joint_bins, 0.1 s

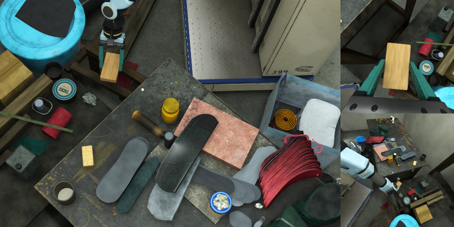R joints 47 50 -22 100 74 37 69, 514 -638 339, 43 -9 -90, -21 -98 0, 60. Torso joints 418. Camera 1371 -569 1938, -38 8 -92, 6 100 6

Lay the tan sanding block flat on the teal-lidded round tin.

131 135 131 125 139 120 129 160 128
